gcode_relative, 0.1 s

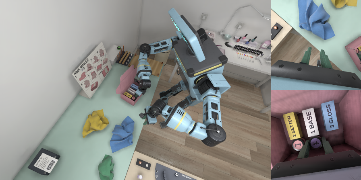R 486 36 23, 18 -18 -97, -70 -71 1, 40. L 509 343 156, 27 -1 -96, -3 -100 0, 30. Base. Camera 701 658 1037, -16 -54 -82, -98 18 8

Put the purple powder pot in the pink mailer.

T1 G91 G1 X0.0 Y0.3 Z-0.5 A0.0 B0.0 C0.0 S35.7
